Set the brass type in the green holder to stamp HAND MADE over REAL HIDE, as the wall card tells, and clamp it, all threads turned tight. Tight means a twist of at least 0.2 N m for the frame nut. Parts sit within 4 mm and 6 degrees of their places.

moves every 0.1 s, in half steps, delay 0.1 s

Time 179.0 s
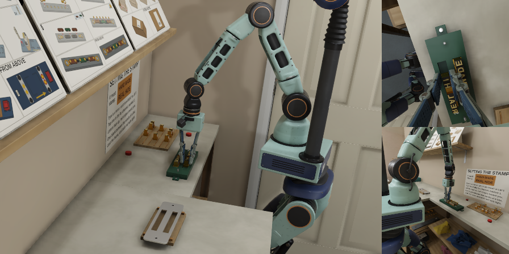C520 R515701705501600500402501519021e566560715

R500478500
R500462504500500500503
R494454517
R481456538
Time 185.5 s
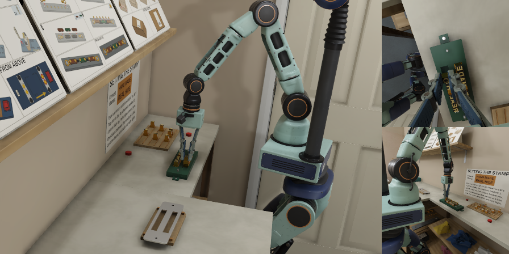C520 R514696701501600500402501519015e568559713

hold
hold
R501504503
R500506504
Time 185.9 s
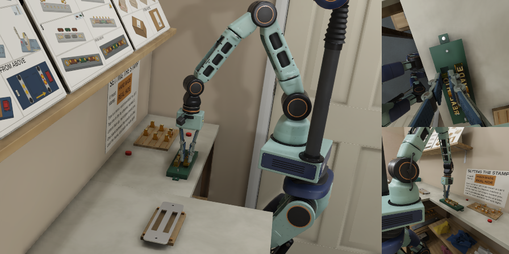C520 R514697701501600500402501519015e568559714

R501506503
R500506500
R500506500
R500506500
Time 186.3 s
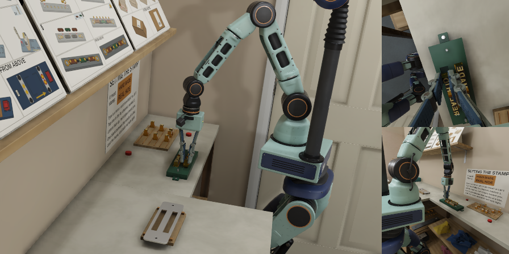C520 R514699701501600500402501519015e567560714

R500506500
R501508503
R501508506
R501506506
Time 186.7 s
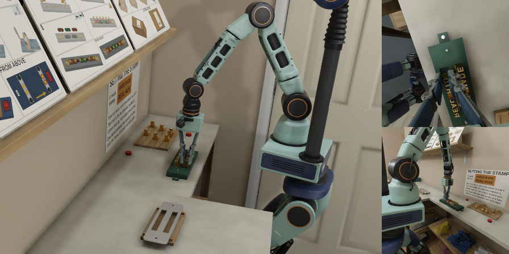C520 R514700702501600500402501519015e566560714

R501502506
hold
hold
R500500500500500500500
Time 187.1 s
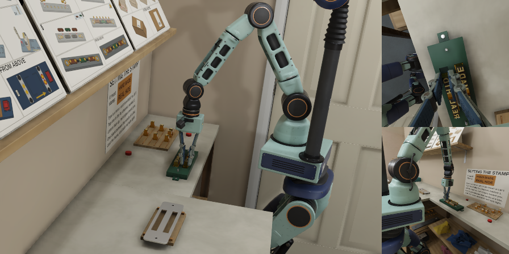C520 R514701702501600499402501519015e565560714

hold
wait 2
R499500502500500500510
R500500500500500500506
R500500500
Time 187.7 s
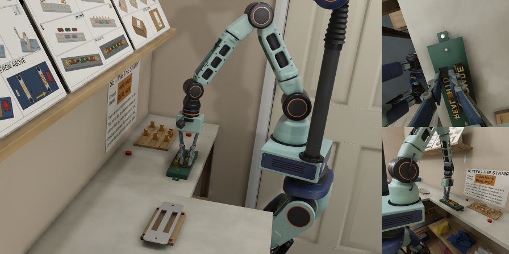C520 R514701702501600499402501519025e565561714

hold
R500492500
R501476503502500501500
R499462509502500501503
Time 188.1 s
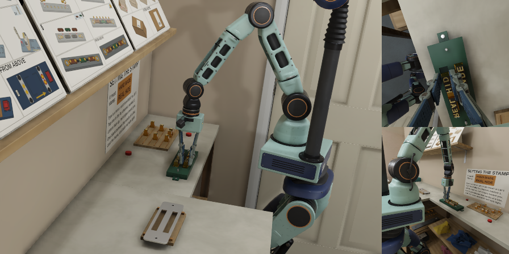C520 R514700702501600499402501519021e566560714

R493452524
R480454548
R465464584
R456478609
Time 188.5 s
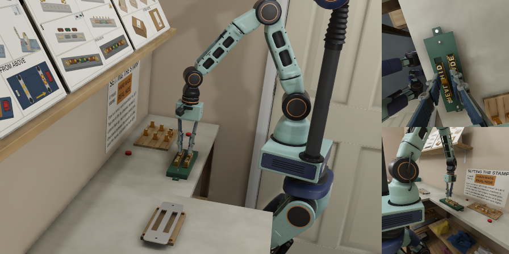C520 R510689713500600500402500519024e572557718

R452492621
R450498627
R451500625
R450500624
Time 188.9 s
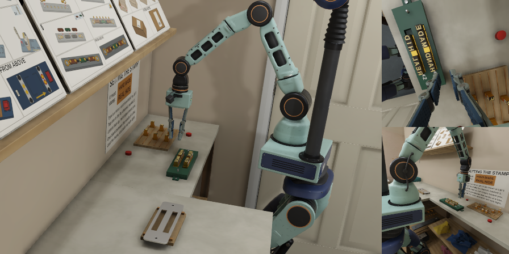C520 R501688736501600499402501519024e568560726

R450500624
R450500624e468542560
R450500624e468548563
R449502626
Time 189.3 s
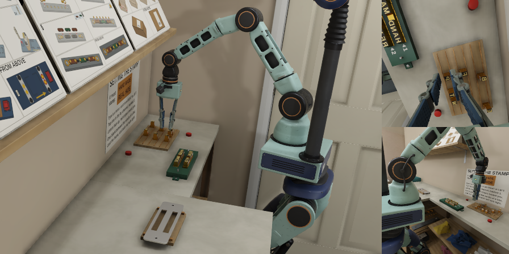C520 R489688767501600499402501519024e559571742

R450502624
R451504622
R450512620
R457520600
